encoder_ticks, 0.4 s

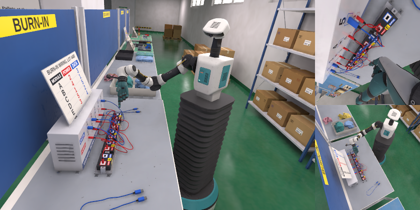R joints 27 41 102 77 -87 153, 563 -294 1093, 65 75 -8, -13 0 -99, 72, tips 15 -12 123, 15 105 124, 6 44 74, -10 40 66, -21 39 59. Torso joints 402. Base. Camera 1163 671 1619, -63 -64 -44, -73 67 8
2361,2513,3206,2926,1056,3788,72,15,-12,123,15,105,124,6,44,74,-10,40,66,-21,39,59,402,0,0,2048

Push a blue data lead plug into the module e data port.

2361,2512,3208,2924,1055,3789,72,15,-12,123,15,106,124,6,44,74,-10,40,66,-21,39,60,402,-21,-44,2089
